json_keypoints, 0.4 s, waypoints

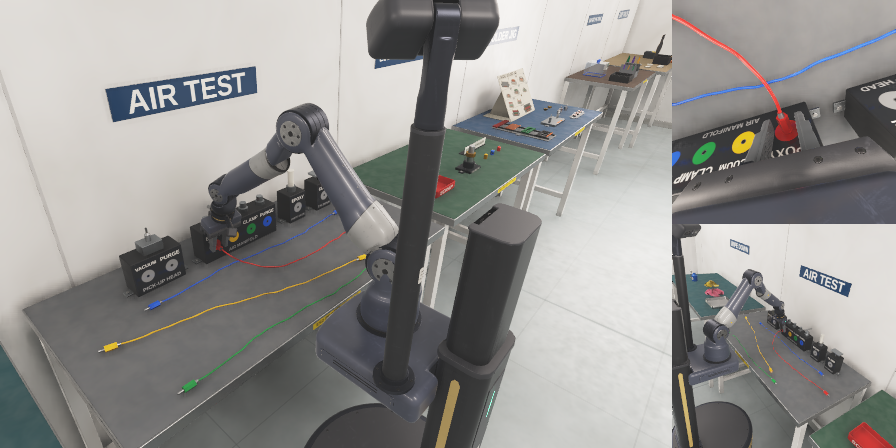R 627 104 64, 30 -1 -95, 3 100 0, 32. Base. Camera -366 724 800, 56 -66 -50, -75 -66 3
{"arm": {"points": [590.4, 104.8, 178.2, 626.2, 77.7, 63.8, 627.6, 130.0, 63.9]}, "base": [0.0, 0.0, 0.000]}

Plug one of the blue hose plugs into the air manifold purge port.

{"arm": {"points": [585.6, 103.3, 189.0, 621.3, 76.3, 74.7, 622.8, 128.5, 74.7]}, "base": [0.2, 0.0, 0.000]}
